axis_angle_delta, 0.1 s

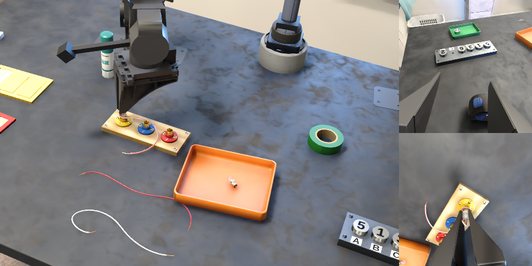R 314 -247 48, 2 0 -100, -82 -57 -1, 10. L 297 334 105, 83 -37 -42, -48 -86 -19, 75. Camera 1079 53 705, -74 -15 -66, -25 97 6

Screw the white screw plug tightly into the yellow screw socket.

right position: -0.1 -0.1 0.0; rotation: 0.02 0.00 -1.00 20.4; gripper: 0.6
left position: 0.0 0.0 0.0
